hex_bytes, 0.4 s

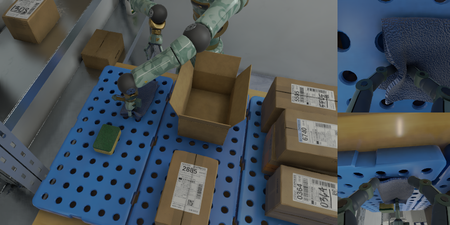R -59 763 773, -13 85 -50, 96 0 -26, 30, tips 0 -21 97, 0 20 97. L -126 802 531, -2 100 0, 30 0 95, 10, tips 0 19 96, 0 -1 98. Camera 855, 0 83 56, 100 0 0

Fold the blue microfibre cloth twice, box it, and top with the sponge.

800800800800800800A47800800800800800800800800800800800800FFF8006FC7AA8008FF723
